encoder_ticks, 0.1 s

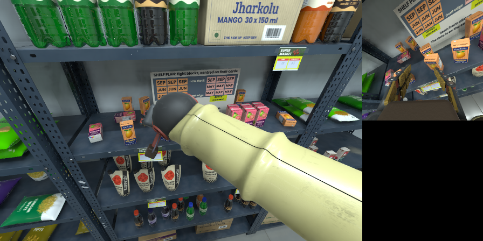R joints -31 -28 11 108 -28 39 67, 498 185 117, 81 14 -57, -16 -89 -44, 68. Torso joints 38. Base. Head -10 32. Camera 60 176 401, 83 -15 -53, -17 -98 0
1697,1728,2172,3279,1728,2490,2812,68,38,0,0,2048,1934,2412

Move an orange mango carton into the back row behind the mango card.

1651,1754,2172,3259,1697,2508,2758,68,38,0,0,2048,1934,2414
